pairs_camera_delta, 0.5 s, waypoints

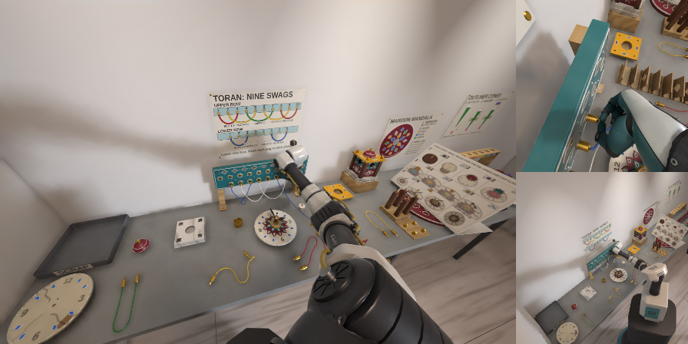R 148 44 905, -52 49 70, 85 32 42, 0, tips 17 38 106, 20 51 108, 6 45 63, -10 42 56, -22 42 51. Base. Head -45 35. Camera 718, 0 -82 -58

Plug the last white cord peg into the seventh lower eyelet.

position x=+4 y=+0 z=-5 rotation rx=+0.1 ry=-0.1 rz=+0.1 grip=+14 thumb thumb_x=+0 thumb_y=-13 thumb_z=+2 index index_x=-2 index_y=+17 index_z=-1 middle middle_x=+0 middle_y=-1 middle_z=+11 ring ring_x=+0 ring_y=-1 ring_z=+7 little little_x=+1 little_y=-2 little_z=+6 | base forward=+0 left=+0 turn_left=+0.1
